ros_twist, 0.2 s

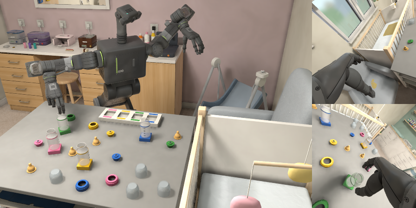R 340 -465 146, 0 1 -100, 100 -1 0, 68, tips 15 5 125, 24 89 126, 6 89 125, -10 40 66, -21 39 60. L 396 292 347, 16 3 -99, -97 -20 -16, 96, tips 15 12 123, 21 -106 124, 4 -106 125, -13 -107 122, -28 -104 102. Base. Camera 1711 -570 848, -79 38 -47, 44 90 -2

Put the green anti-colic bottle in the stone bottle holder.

right_twist: {linear: {x: 0.001, y: -0.007, z: -0.002}, angular: {x: 0.00, y: 0.00, z: 0.00}}
right_gripper: {position: 0.069}
right_thumb: {thumb_x: 0.000, thumb_y: 0.000, thumb_z: 0.000}
right_index: {index_x: 0.000, index_y: 0.000, index_z: 0.000}
right_middle: {middle_x: 0.000, middle_y: 0.000, middle_z: 0.000}
right_ring: {ring_x: 0.000, ring_y: 0.000, ring_z: 0.000}
right_little: {little_x: 0.000, little_y: 0.000, little_z: 0.000}
left_twist: {linear: {x: 0.009, y: -0.017, z: 0.000}, angular: {x: 0.00, y: -0.03, z: 0.02}}
left_gripper: {position: 0.096}
left_thumb: {thumb_x: 0.000, thumb_y: 0.000, thumb_z: 0.000}
left_index: {index_x: 0.000, index_y: 0.000, index_z: 0.000}
left_middle: {middle_x: 0.000, middle_y: 0.000, middle_z: 0.000}
left_ring: {ring_x: 0.000, ring_y: 0.000, ring_z: 0.000}
left_little: {little_x: 0.000, little_y: 0.000, little_z: 0.000}
cmd_vel: {linear: {x: 0.000, y: 0.000}, angular: {z: 0.00}}
